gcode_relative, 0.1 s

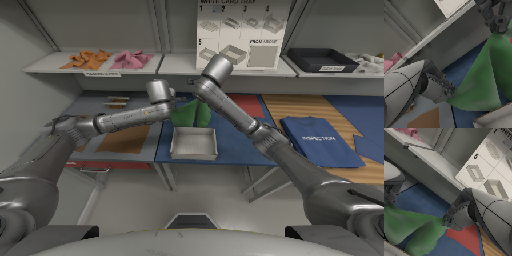R 662 -63 249, 15 0 -99, 99 1 15, 0, tips 17 42 135, 18 56 136, 7 48 68, -11 47 60. L 656 100 177, 14 -1 -99, -99 -1 -14, 0, tips 17 -42 135, 26 -53 135, 3 -51 136, -12 -51 131. Base. Head 0 50. Camera 133 1 629, 64 0 -77, 0 -100 0

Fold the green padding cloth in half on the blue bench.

T2 G91 G1 X0.0 Y0.3 Z0.2
